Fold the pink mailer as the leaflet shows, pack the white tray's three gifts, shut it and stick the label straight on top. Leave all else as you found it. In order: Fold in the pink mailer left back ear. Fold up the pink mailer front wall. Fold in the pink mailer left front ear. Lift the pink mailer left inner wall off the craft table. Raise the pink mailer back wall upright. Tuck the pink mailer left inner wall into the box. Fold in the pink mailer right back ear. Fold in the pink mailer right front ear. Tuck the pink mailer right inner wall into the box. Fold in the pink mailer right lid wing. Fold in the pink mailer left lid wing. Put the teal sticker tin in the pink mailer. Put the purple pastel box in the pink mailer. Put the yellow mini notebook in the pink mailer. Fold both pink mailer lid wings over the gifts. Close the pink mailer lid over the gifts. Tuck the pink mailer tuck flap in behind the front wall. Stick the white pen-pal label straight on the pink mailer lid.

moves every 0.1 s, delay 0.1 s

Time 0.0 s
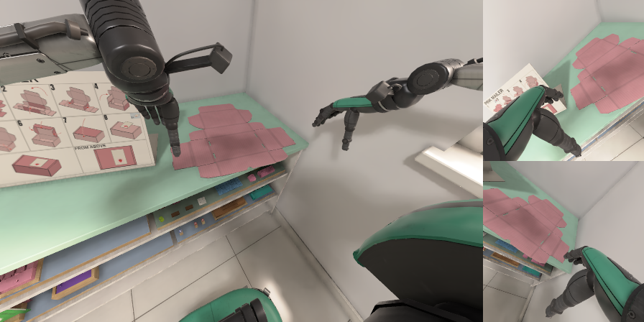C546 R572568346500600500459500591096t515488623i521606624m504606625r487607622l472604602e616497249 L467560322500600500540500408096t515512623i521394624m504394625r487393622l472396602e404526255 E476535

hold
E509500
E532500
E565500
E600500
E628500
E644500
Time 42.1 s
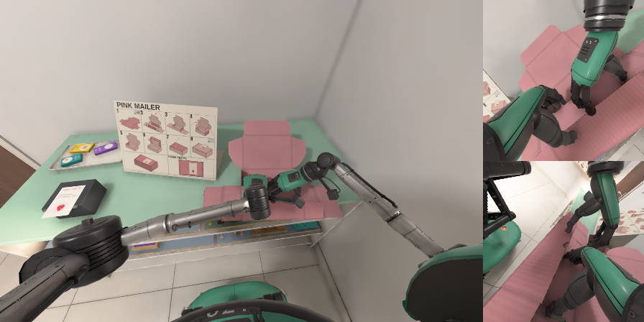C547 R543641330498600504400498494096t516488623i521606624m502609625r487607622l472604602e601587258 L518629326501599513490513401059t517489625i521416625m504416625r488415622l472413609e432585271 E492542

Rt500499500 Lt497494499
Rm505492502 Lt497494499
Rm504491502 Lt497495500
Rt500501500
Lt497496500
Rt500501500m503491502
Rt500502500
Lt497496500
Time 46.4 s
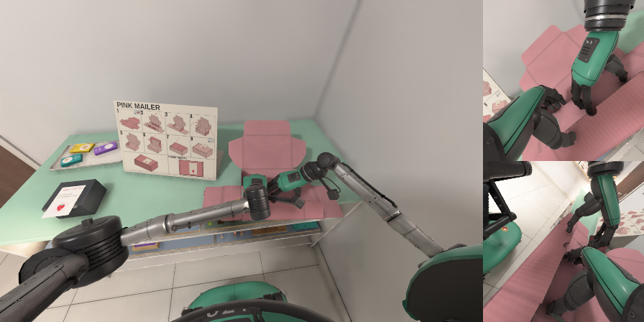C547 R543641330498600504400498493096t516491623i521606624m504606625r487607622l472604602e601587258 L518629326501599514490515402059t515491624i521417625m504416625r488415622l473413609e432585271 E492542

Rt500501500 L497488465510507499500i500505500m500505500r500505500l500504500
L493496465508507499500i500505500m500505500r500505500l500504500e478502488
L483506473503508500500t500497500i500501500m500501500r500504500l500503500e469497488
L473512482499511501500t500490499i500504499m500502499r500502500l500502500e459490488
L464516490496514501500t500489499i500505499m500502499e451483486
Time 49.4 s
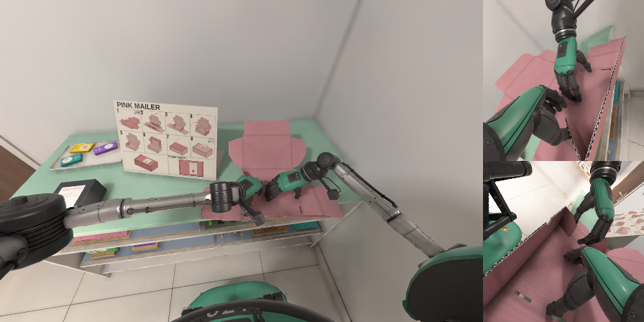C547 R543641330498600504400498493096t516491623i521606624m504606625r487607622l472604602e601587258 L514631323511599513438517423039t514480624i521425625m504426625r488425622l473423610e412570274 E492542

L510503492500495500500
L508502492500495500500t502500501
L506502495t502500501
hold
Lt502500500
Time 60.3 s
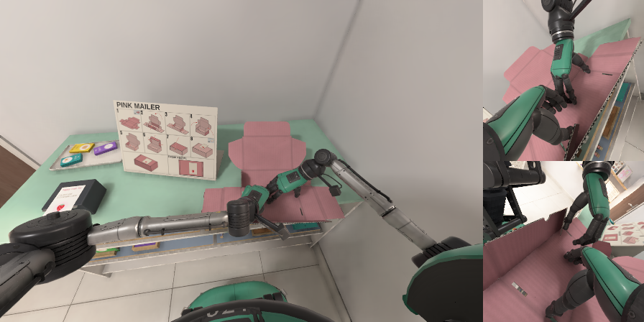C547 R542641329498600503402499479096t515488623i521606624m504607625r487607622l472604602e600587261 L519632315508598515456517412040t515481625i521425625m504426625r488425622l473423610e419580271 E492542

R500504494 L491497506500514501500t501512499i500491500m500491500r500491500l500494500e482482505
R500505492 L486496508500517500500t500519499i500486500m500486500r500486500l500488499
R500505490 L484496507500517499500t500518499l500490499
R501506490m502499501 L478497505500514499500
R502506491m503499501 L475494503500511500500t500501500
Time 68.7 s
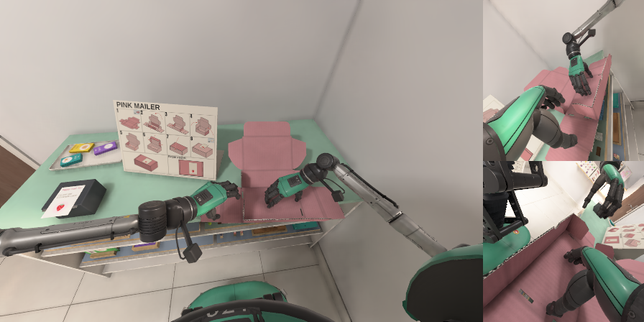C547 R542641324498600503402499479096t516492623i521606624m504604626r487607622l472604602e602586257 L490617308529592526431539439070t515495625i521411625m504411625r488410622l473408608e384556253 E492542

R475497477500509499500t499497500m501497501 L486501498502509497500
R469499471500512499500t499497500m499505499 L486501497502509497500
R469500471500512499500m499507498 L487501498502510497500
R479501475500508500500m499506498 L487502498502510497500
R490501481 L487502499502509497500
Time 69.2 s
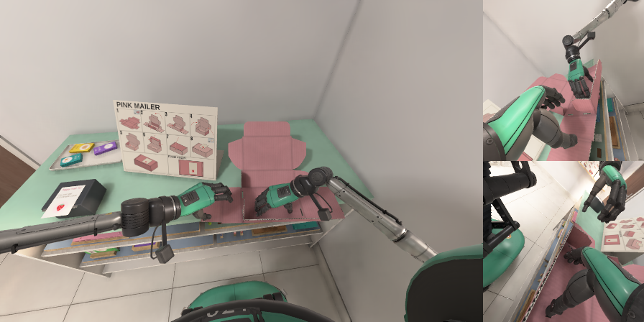C547 R530640313501600504400501496096t515488623i521606624m505605626r487607622l472604602e604587250 L484617307538590524424545452070t515495625i521411625m504411625r488410622l473408608e380551248 E492542

R498501484 L487502499501509497500
R501500488 L487502498501509497500
R511499506 L488505498501509497500
R521497527500499500500 L488509499501508498500
R528496540500498500500 L490512499501508498500
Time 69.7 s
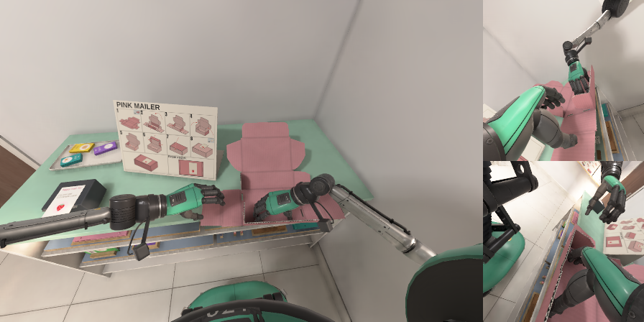C547 R531640310500600504400500497096t515488623i521606624m504606625r487607622l472604602e606586246 L478619305546587519420550466070t515495625i521411625m504411625r488410622l473408608e379547246 E492542

R529497540 L490514500500507499500
R524500532 L491515499500507499500
R516504523500499500500 L491515499500507499500
R508508513 L491515499500507499500
R504511506 L491514500500506499500
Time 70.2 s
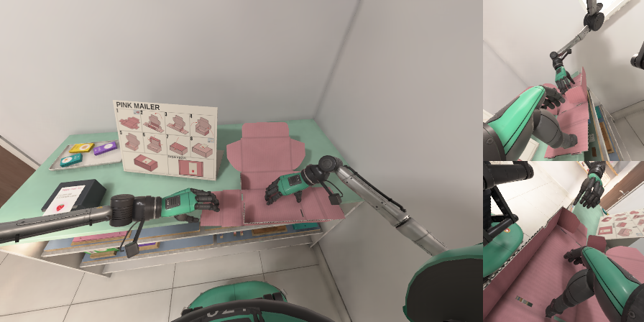C547 R543640325500600503400500494096t515488623i521606624m504606625r487607622l472604602e604585255 L473626305550585514418552476070t515495625i521411625m504411625r488410622l473408608e380548248 E492542

R501508501 L494509500
R501507500
Rm498499501
L500500501500500500500
Rm497499502
hold
L500511502500501500500
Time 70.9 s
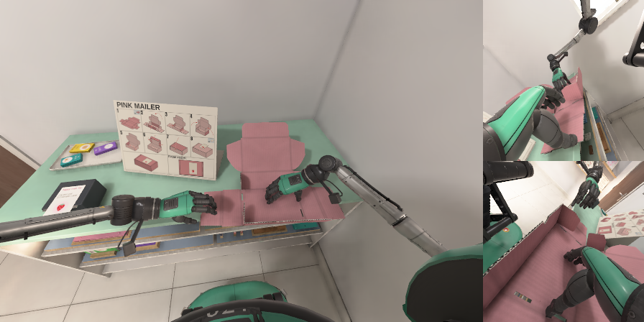C547 R543641327498600504400498494096t515488623i521606624m506607625r487607622l472604602e603586256 L471629305551585512418553480070t515495625i521411625m504411625r488410622l473408608e381550250 E492542

Rm496499501 L499530503500503500500
L504537503500504499500
L514526503500503497500
L519503504501501497500
L515482504
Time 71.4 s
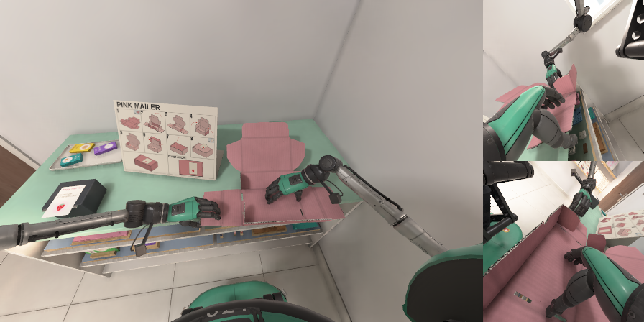C547 R543641327498600504400498493096t515488623i521606624m505606625r487607622l472604602e603586256 L475640306554583510418555484070t515495625i521411625m504411625r488410622l473409608e386557255 E492542

L511465507501499498500
Rm496499502 L512456509
L519453512500500497500
L527453515
Rm497500501 L535459516t500497499
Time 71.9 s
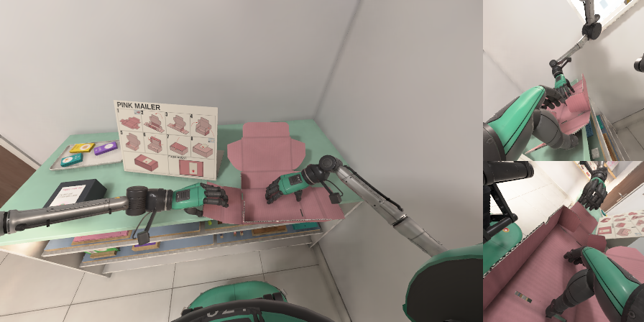C547 R543641327498600504400498493096t515488623i521606624m504606626r487607622l472604602e603586256 L482622310557581511420558484072t515498624i521411625m504411625r488410622l473409608e384551256 E492542

L542466517
L549476516500500499500t500496500
L553485516
L544493512
Rm498500500 L524497507
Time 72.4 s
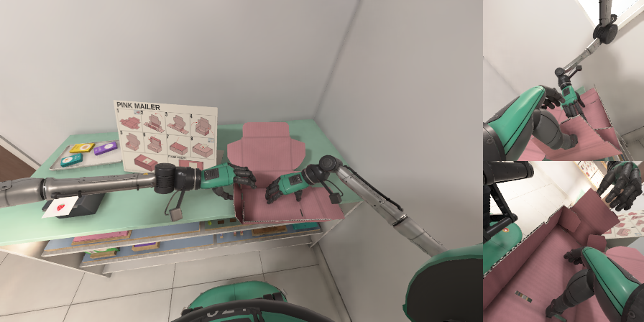C547 R543641327498600504400498493096t515488623i521606624m503606626r487607622l472604602e603586256 L505609317557581511420558484070t515495624i521411625m504411625r488410622l473409608e393548269 E492542

L494498502
L466495499501500498500
Rm498499501 L451492497501499498500
Rt501500500 L451491495500497499500
L460490494499494501500t499500500
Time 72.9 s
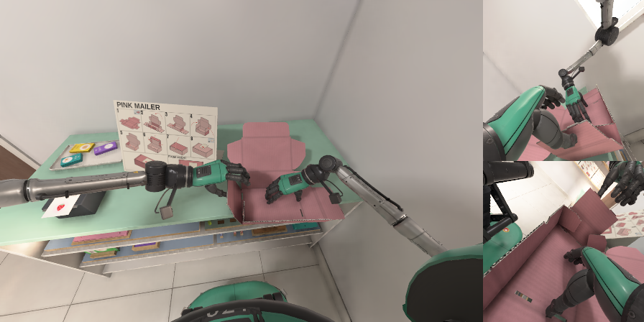C547 R543641327498600504400498493096t515488623i521606624m503607625r487607622l472604602e603586256 L495606317559580513422560484068t515494624i521411625m504411625r488410622l473409608e390546265 E492542

L471488492498490504500t500501500
Rm499499501 L483490492498490505500
L493495495499494503500
Lt500501500
L500501501
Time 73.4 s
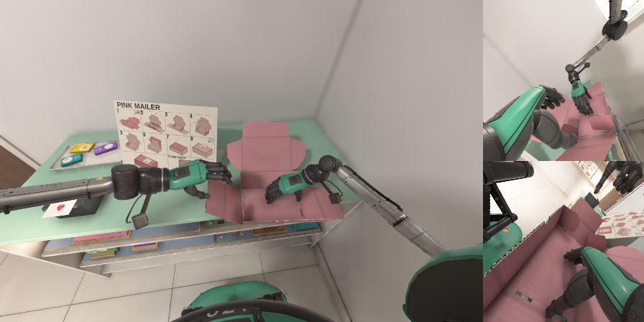C547 R543641327498600504400498494096t515488623i521606624m504607625r487607622l472604602e603586256 L484602314553583518422556473069t515495624i521411625m504411625r488410622l473409608e381540253 E492542

Rm499499502 L500500502
hold
Rt500501500
hold
hold
hold
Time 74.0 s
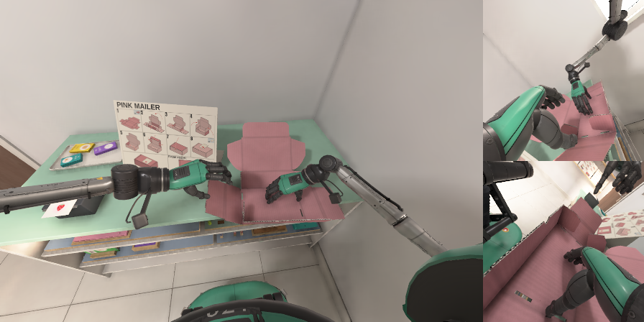C547 R543641327498600504400498494096t515488623i521606624m504607626r487607622l472604602e603586256 L484602314553583518422556473070t515495624i521411625m504411625r488410622l473409608e381540253 E492542

Rt500501500m498498501
Rt500502500
hold
Rt500503501
Rt500503501
Rt500504501m498498500
hold
Rt501502500
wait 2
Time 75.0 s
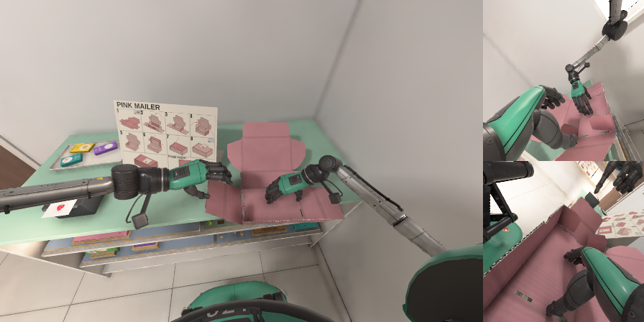C547 R543641327498600504400499494096t515490623i521606624m504607624r487607622l472604602e603586256 L484602314553583518422556473070t515495624i521411625m504411625r488410622l473409608e381540253 E492542

Rt501502501m499497502
Rt501503501
hold
Rt500502500
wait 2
Rt500502501
hold
Rm498497502
hold
Rt500501500
hold
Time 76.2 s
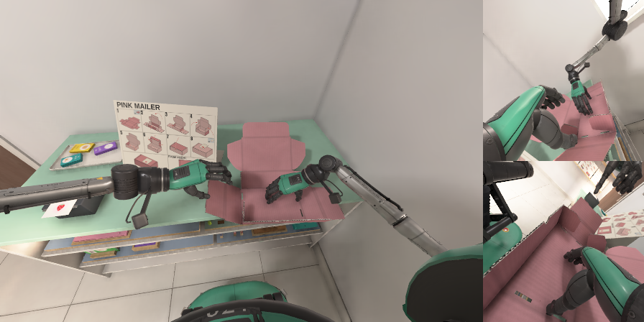C547 R543641327498600504400498494096t515491623i521606624m504607626r487607622l472604602e603586256 L484602314553583518422556473070t515495624i521411625m504411625r488410622l473409608e381540253 E492542

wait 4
Rt501501500m498497501
hold
hold
hold
Rt501502500
Rt501502501m499497501
hold
hold
hold
Rt500501500
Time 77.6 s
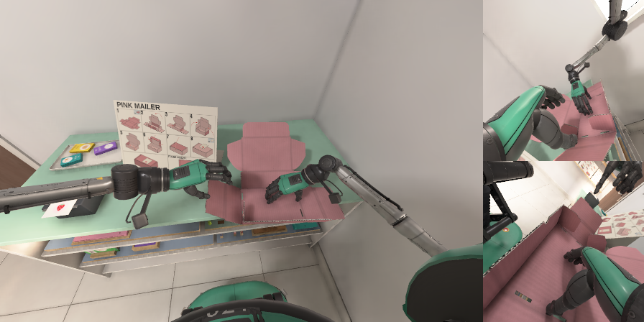C547 R543641327498600504400498494096t516491623i521606624m504606625r487607622l472604602e603586256 L484602314553583518422556473070t515495624i521411625m504411625r488410622l473409608e381540253 E492542

hold
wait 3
R501506499t499511502i500491501m499494500r500496500l500497502 L524503504495492509500
R502502499t499515501i500486501m500489500r500490500l500493504 L547506507491483517500
R506484500498502498500t500516501i500486500m500487500r500488500l500491504 L558506508489480520500e552457565
R511467501497504500500i500488500m501487500r500488500l500491504 L551508507490481519500e561461558
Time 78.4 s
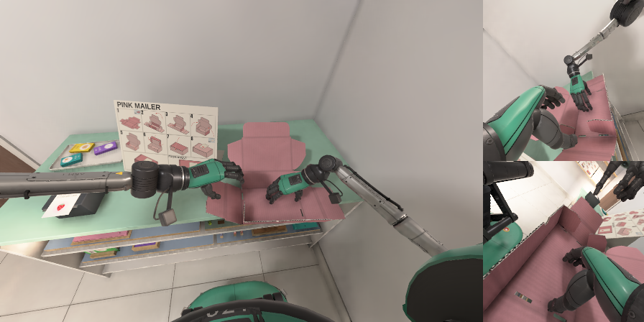C547 R543641327499600504400499494082t515500624i521594625m504600625r488599622l472599605e604586256 L495604315538591517420542458070t515496624i521411625m504411625r488410622l473409608e387534263 E492542

R513465503495513503500i500493500m500489500r500489500l500492503 L536507504492486515500
R513478503491521506500t500509500i500494501m500497501l500493502 L522505501495490510500
R513490504487527509500t500501500i500499500m500495500 L511505501497493506500
R514493506486529510500m500497500 L507505502498496504500
R515495507486530509500 L505505503498497503500
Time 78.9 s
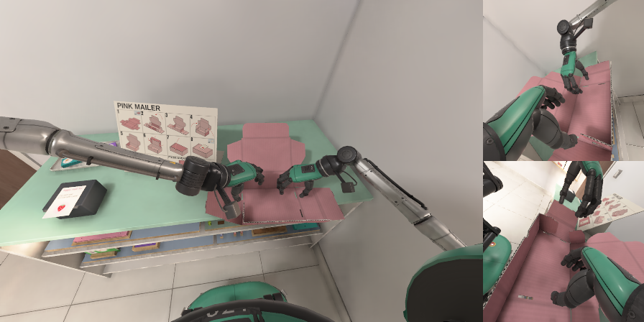C547 R549629328489599491404492525060t515511624i521584625m504587625r488586622l472588609e608582253 L508608317516598512424520439070t515496624i521411625m504411625r488410622l473409608e409522282 E492542

R516496506486530509500e503504483 L505505503498496502500
R516496505486530509500 L506505502498496502500
R515497505487530510500 L506505502498496502500
R514495505487530509500 L505504502498497502500
R514496504486530509500 L505505502498497502500
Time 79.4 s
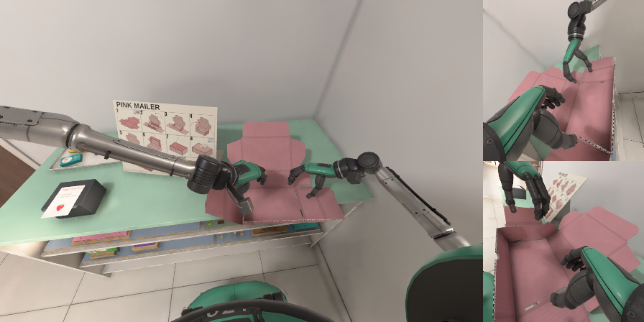C547 R556626331465591480432490572061t515509624i521585625m504585625r488586622l472588609e609583244 L510610318512599509427515433070t515496624i521411625m504411625r488410622l473409608e415520284 E492542

R515496504486530509500 L505506502498497503500
R515497504486530510500 L506505502498496503500
R515497504487530510500 L506505502498496502500e515498505
R514497504486530509500 L505505502498496502500
R514496503486530509500 L505505502498497502500
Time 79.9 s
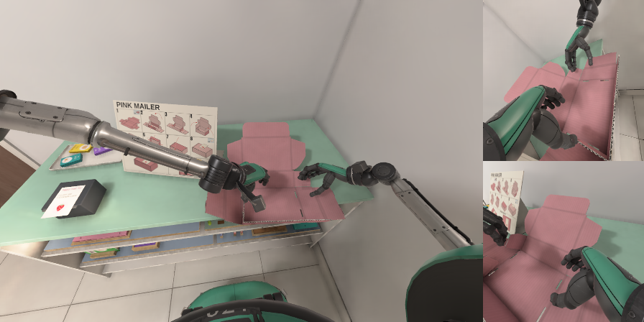C547 R563624333441579485479503598061t515509624i521585625m504585625r488586622l472588609e610583235 L513613319507600506431509428070t515496624i521411625m504411625r488410622l473409608e421520287 E492542

R514496503486530510500 L505505502498497502500
R514496503486530510500 L505505503498496502500
R513497503486530509500 L505505503498496503500e510506504
R513496503486530509500 L505505503498496503500e506506503
R513497503486530510500 L505505502497497502500e506508503
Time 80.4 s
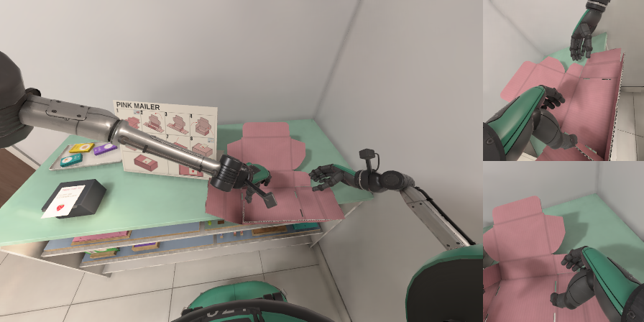C547 R569622335425566503528527592061t515509624i521585625m504585625r488586622l472588609e610583227 L515616320503600503435504424070t515496624i521411625m504411625r488410622l473409608e427520289 E492542

R512497506487527513500 L505505502498497502500e506509503
R512502510487524516500 L505512501498497502500e505517504
R511504521489517522500 L503526502e498536503
R510509528491512528500e486515527 L501543501e494556501
R509512533493508531500e482517534 L499549501500499500500e492563496
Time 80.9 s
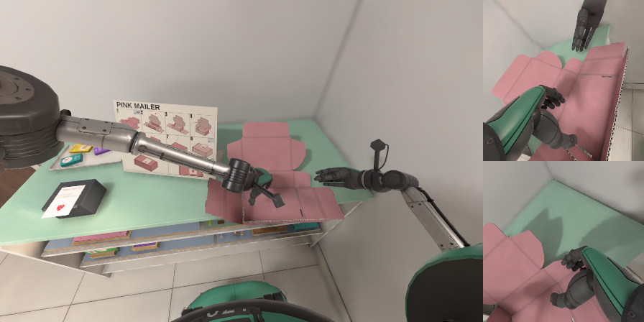C547 R575622342414545522547557567061t515509624i521585625m504585625r488586622l472588609e606587228 L517624321500600499438499421070t515496624i521411625m504411625r488410622l473409608e429529291 E492542

R508513533493507532500 L498544501500499500500e493558492
R508512534494507533500 L499532500e495544491
R508511531494507531500 L499522500e496531492
R504508520496505520500 L499511500e497517495
R502503508 Le498507497
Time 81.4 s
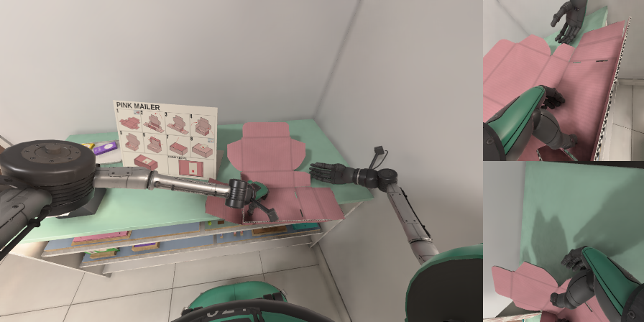C547 R578626358405497531515582555061t515509624i521585625m504585625r488586622l472588609e596594247 L517640322500600499439499421069t515496624i521411625m504412624r488410622l473409608e427553288 E492542

Lm500498501
hold
R500501500 Lm499498501
Lm499497501
Lt500501500
R500500501
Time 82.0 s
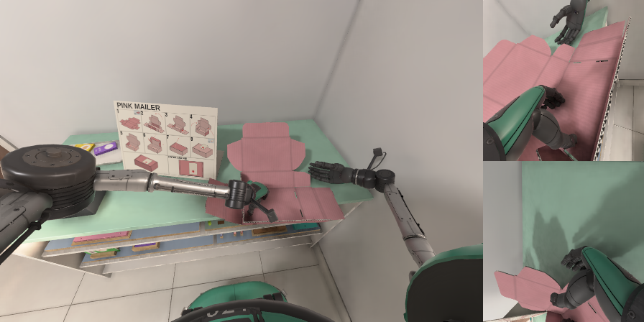C547 R579627360405495532514583554061t515509624i521585625m504585625r488586622l472588609e595594250 L517640322500600500439500421069t515495624i521411625m504412625r488410622l473409608e426555287 E492542

Lt500502500
Lm499496501
Lm499496502
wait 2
R483501502499490501500t500505500i500494500m500494500r500494500l500494500 L499505500
R467503503499480501500t500511500i500488500m500489500r500489500l500488500 Lt500499500m499495501
R458502504499475500500t500512500i500488500m500488500r500488500l500488500 L499506500
R460503503500476499500t500511500i500488500m500488500r500488500l500488500
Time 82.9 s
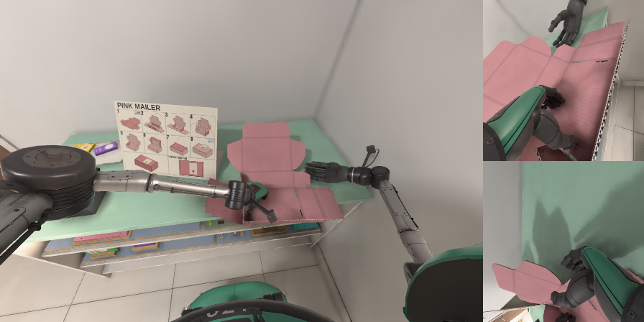C547 R572627360402494520506583555051t515514624i521579625m504580625r488580622l472581609e594593257 L517640322500600501439501421071t515497624i521411625m504412625r488410622l473409608e426555287 E492542

R466501502501479499500t500510500i500490500m500489500r500489500l500494500
R474501501502483500500t500508500i500496500m500495500r500495500l500495500 Lm500494501
R485500499504489500500t500503500i500496500m500496500l500501500 Lt501498500
R494501497506494499500i500499500m500499500r500499500l501500500
R500501495508496499500t500506498i500496499m500497499l501499500 L499506500
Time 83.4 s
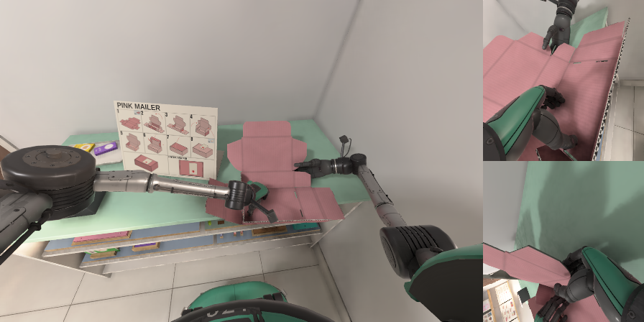C547 R557628359401494487488582556023t515528625i521566625m504566625r488568622l472570609e589589271 L517640322500600500439501421071t515497624i521411625m504412625r488410622l473409608e426555287 E492542

R501500494509497499500t501513496i500493498m500495498r500498499l500499500 Lt501498501m499493502
R500499492513497498500t501515496i500492498r500497499
R500499491517498496500t501509497m500496499l500499500
R500500490519498496500t499491503i500505502m500503501r500499501l500498500 Lt501498500
R500501490519499496500t499487504i500508502
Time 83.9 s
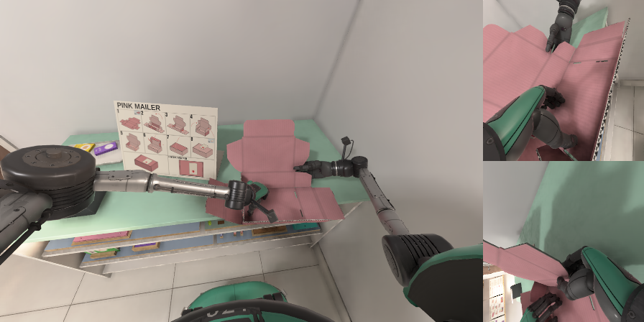C547 R557628355402502481487569571003t516541621i521558623m504561624r488564621l472569609e589592266 L517640322500600500439501421070t515496625i521411625m504412625r488410622l473409608e426555287 E492542

R500501490517499496500t499489503i500508502 Lt501498500
R500501491515499496500t500496501i500502501l500499500 Lm500492501
R500501492514500497500i500499500 Lt501497500
R500501492513500497500m500499500r500500499
R500502493513499496500
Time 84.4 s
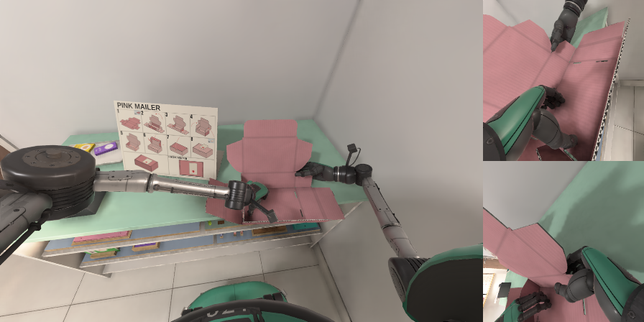C547 R557628350403514481490546588022t515529624i521566626m504565625r488565622l472567609e589596256 L517640322500600501439501421070t515496624i521411625m504411625r488410622l473409608e426555287 E492542

R500502494513498495500 Lm499492501
R500503496513496493500i500499499m500499500 Lm499492501
R500504498513494491500i500498499
R500505499514492489500
R499505499514492490500
